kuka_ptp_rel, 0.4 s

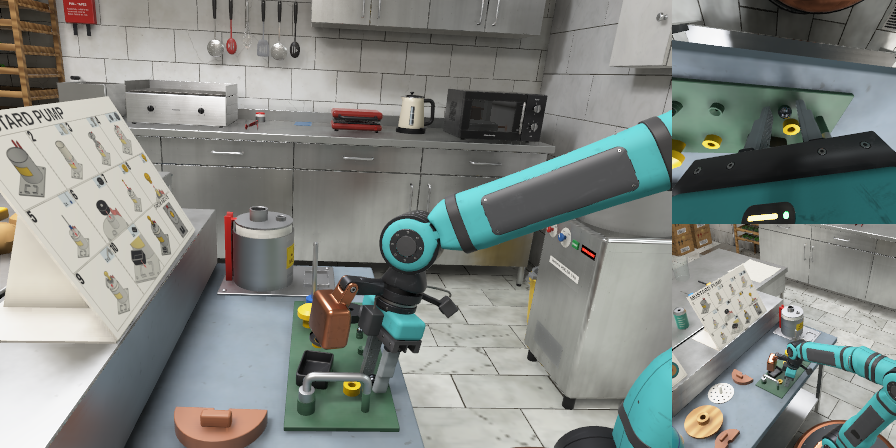R joints 40 -22 141 10 52 -46, 354 -207 24, 21 0 -98, 0 100 0, 34. Camera 666 336 469, -38 -87 -31, -92 38 5

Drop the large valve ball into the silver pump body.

PTP_REL {A1 -0.32, A2 -0.07, A3 0.05, A4 -0.42, A5 -0.39, A6 0.47}
GRIP(14.6)
